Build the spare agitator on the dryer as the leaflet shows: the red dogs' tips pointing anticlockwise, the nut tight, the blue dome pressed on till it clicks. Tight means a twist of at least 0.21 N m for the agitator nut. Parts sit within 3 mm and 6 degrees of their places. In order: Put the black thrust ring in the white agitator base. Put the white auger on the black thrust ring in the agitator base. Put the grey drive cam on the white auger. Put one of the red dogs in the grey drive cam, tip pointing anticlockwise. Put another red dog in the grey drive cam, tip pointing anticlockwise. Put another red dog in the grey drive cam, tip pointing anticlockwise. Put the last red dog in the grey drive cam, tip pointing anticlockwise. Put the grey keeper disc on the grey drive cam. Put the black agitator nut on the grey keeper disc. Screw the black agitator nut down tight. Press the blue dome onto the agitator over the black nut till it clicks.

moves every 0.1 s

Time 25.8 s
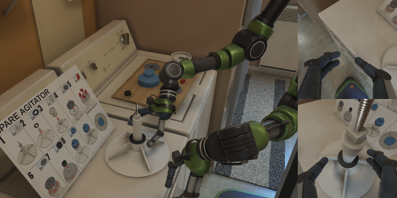C534 R494668447437572470446487583103t500440646i512559647m488560647e598614513 L516660376454587481462500592036t500527646i512474647m488474647e613628426

R528472522500502497500m500511499
R529474532501504494500
R527478545501507491500t500499500
R524484555501509488500
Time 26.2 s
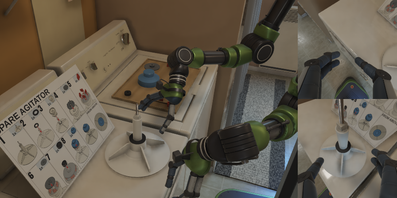C534 R504660459441576474449490586117t500432645i512567647m488566647e608620519 L516660376454587481462500592036t500527646i512474647m488474647e613628426

R522489561500511487500
R521492563500512488500
R520494564500512490500
R520495564500513491500
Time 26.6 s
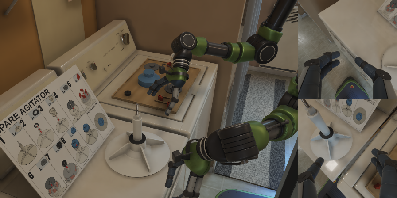C534 R511658481449584481461497592117t500432645i512567647m488566647e615624526 L516660376454587481462500592036t500527646i512474647m488474647e612628426

R520496564500513492500
R519497564501514493500
R519497565501514494500
R519497565501514496500
